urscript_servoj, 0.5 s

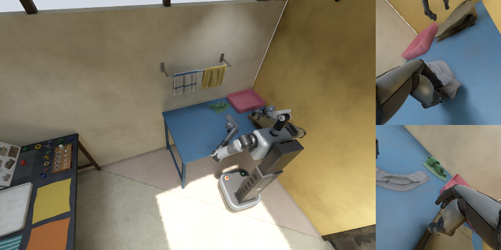R joints 5 60 -14 138 44 -76 31, 484 -224 156, 0 -1 -100, 95 32 -1, 50, tips 17 13 123, 27 80 125, 6 80 125, -16 80 121. L joints 6 44 -37 133 33 -63 9, 441 76 54, 5 -5 -100, -67 74 -7, 1, tips 16 -28 123, 23 -45 123, 6 -45 123, -13 -47 121. Torso joints 649. Base. Camera -526 925 1469, 62 -21 -75, -28 -96 5
servoj([0.0901, 1.0440, -0.2379, 2.4104, 0.7762, -1.3211, 0.5414]) # right
rq_move(121) # right
set_thumb([0.017, 0.013, 0.123]) # right
set_index([0.027, 0.080, 0.125]) # right
set_middle([0.006, 0.080, 0.125]) # right
set_ring([-0.016, 0.080, 0.121]) # right
servoj([0.0994, 0.7609, -0.6488, 2.3209, 0.5691, -1.1074, 0.1530]) # left
rq_move(253) # left
set_thumb([0.016, -0.028, 0.123]) # left
set_index([0.023, -0.045, 0.123]) # left
set_middle([0.006, -0.045, 0.123]) # left
set_ring([-0.013, -0.047, 0.121]) # left
set_torso([0.649])
set_base([0.000, 0.000, 0.0000])

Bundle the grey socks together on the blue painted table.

servoj([0.0903, 1.0438, -0.2384, 2.4095, 0.7761, -1.3204, 0.5410]) # right
set_index([0.026, 0.080, 0.125]) # right
set_middle([0.006, 0.080, 0.124]) # right
servoj([0.2657, 0.6717, -0.6642, 2.3093, 0.5379, -1.3132, 0.3204]) # left
rq_move(255) # left
set_thumb([0.021, -0.065, 0.105]) # left
set_index([0.021, -0.025, 0.112]) # left
set_middle([0.006, -0.036, 0.118]) # left
set_ring([-0.013, -0.048, 0.121]) # left
set_base([0.000, 0.000, -0.0003])
